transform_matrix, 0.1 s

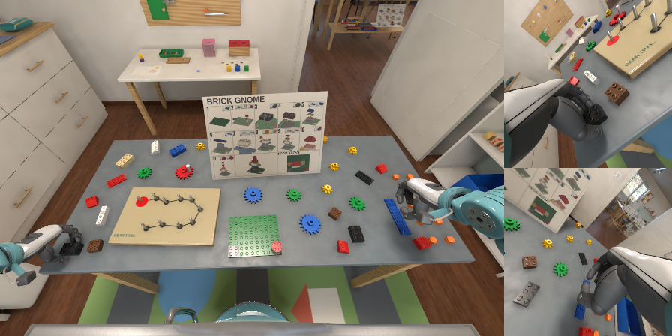R 389 -401 144, 1 0 -100, 99 -15 1, 2, tips 18 34 107, 18 60 108, 6 43 74. L 320 541 20, 0 0 -100, -100 -3 0, 40, tips 15 -19 124, 24 -74 125, 7 -74 125. Base. Head 0 52. Camera 138 0 633, 62 0 -78, 0 -100 0
right matrix: 0.146 0.989 0.005 0.389 0.989 -0.146 -0.005 -0.401 -0.004 0.006 -1.000 0.144; gripper: 0.002; thumb: 0.018 0.034 0.107; index: 0.018 0.060 0.108; middle: 0.006 0.043 0.074
left matrix: 0.025 -1.000 0.000 0.320 -1.000 -0.025 0.002 0.541 -0.002 0.000 -1.000 0.020; gripper: 0.040; thumb: 0.015 -0.019 0.124; index: 0.024 -0.074 0.125; middle: 0.007 -0.074 0.125
base: 0.000 0.000 0.000
head: 0.000 0.901

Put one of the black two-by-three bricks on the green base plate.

left matrix: 0.025 -1.000 -0.001 0.320 -1.000 -0.025 0.003 0.541 -0.003 0.001 -1.000 0.020; gripper: 0.036; thumb: 0.015 -0.022 0.124; index: 0.024 -0.072 0.125; middle: 0.007 -0.071 0.125
